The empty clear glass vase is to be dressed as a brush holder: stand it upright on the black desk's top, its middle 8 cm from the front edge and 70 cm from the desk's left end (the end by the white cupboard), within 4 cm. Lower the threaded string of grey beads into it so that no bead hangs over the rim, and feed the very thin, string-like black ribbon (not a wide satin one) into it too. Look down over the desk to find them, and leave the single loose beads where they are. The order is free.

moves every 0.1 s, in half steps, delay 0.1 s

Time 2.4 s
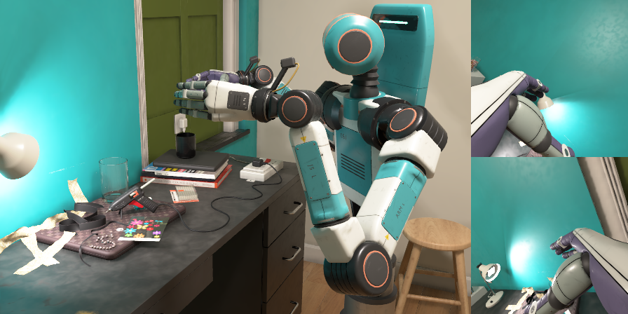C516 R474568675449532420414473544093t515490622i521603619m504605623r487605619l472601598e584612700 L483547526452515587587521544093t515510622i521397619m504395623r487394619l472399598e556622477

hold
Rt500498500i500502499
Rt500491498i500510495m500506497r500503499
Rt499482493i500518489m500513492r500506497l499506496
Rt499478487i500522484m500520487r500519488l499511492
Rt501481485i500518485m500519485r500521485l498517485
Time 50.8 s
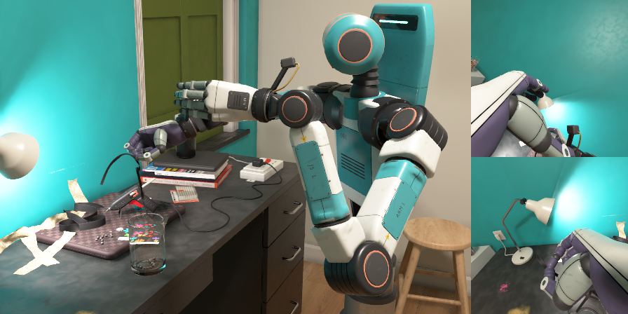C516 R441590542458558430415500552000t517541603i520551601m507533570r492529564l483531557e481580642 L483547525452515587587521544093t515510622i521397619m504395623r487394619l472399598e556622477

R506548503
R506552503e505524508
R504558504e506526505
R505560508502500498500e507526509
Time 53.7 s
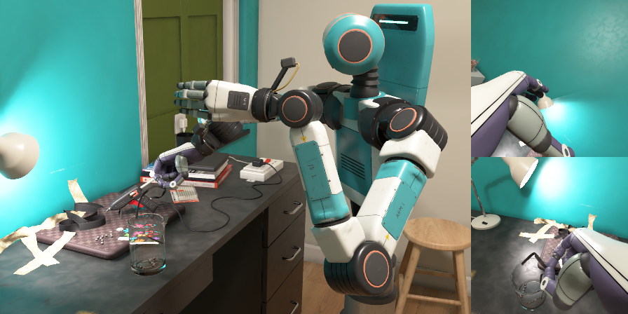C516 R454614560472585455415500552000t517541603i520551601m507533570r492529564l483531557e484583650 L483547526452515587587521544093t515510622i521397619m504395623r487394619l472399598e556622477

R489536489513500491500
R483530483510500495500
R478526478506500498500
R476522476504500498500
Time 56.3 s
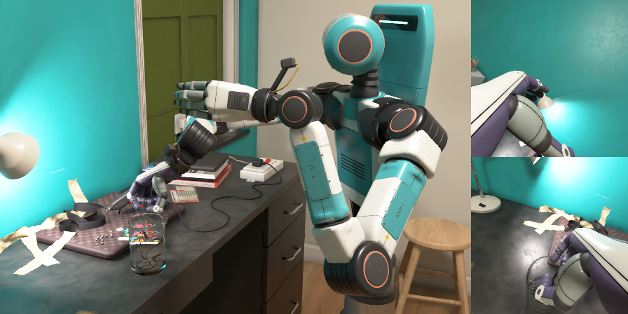C516 R444623552482590459415507552007t518529604i518566605m506536586r491532579l482533570e482584640 L483547525452515587587521544093t515510622i521397619m504395623r487394619l472399598e556622477

R534458573474500522500t499491501i499510500
R534470575472500522500t499492502i499509500
R534474575472502522500
R532478568474502520500i499502500e554500592
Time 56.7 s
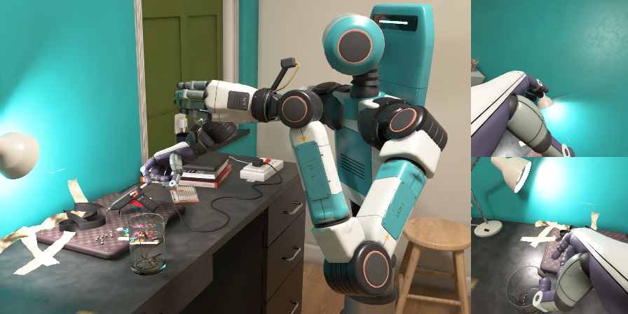C516 R450612567468576443414502551020t517521605i517575605m506536587r491532579l482532570e489585662 L483547525452515587587521544093t515510622i521397619m504395623r487394619l472399598e556622477

R526482552479500516500e548496572
R517488533489500509500e532496546
Re511498517
R500500502498500500500
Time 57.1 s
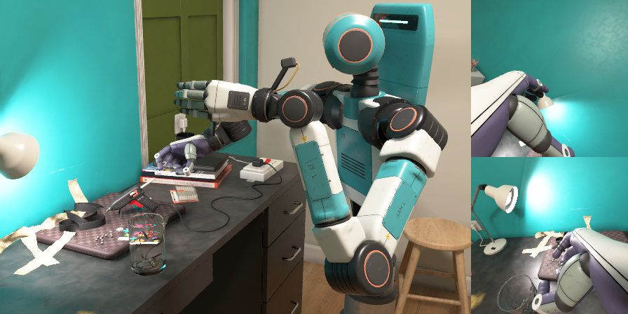C516 R456608578459562433414500552023t517518606i516577605m506536587r491532579l482532570e499585678 L483547526452515587587521544093t515510622i521397619m504395623r487394619l472399598e556622477

hold
hold
hold
hold
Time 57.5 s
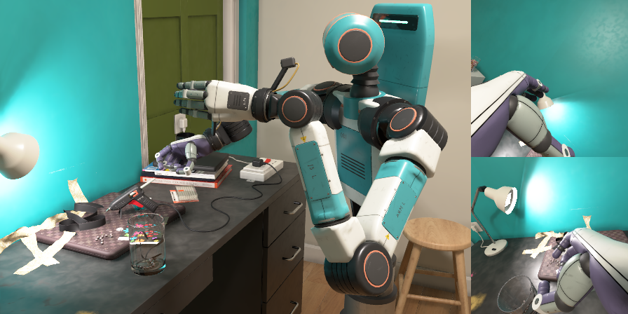C516 R456608579459562432414500552023t517518606i516577605m506536587r491532579l482532570e499585679 L483547526452515587587521544093t515510622i521397619m504395623r487394619l472399598e556622477

hold
hold
hold
hold
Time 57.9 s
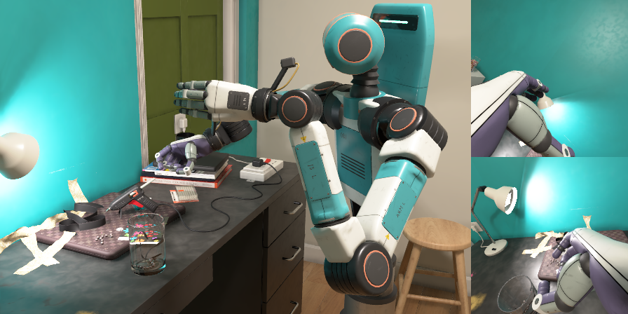C516 R456608578459562432414500552023t517518606i516577605m506536587r491532579l482532570e499585679 L483547526452515587587521544093t515510622i521397619m504395623r487394619l472399598e556622477

hold
hold
hold
hold
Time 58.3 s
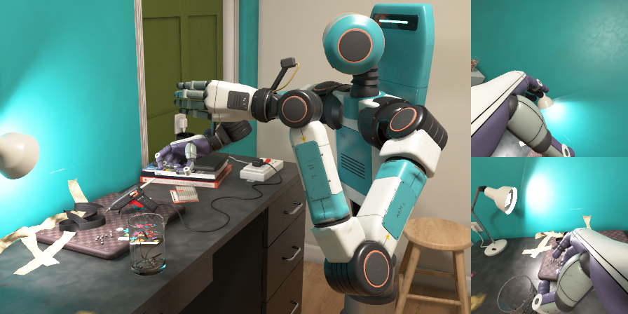C516 R456608578459562432414500552023t517518606i516577605m506536587r491532579l482532570e499585679 L483547526452515587587521544093t515510622i521397619m504395623r487394619l472399598e556622477

done
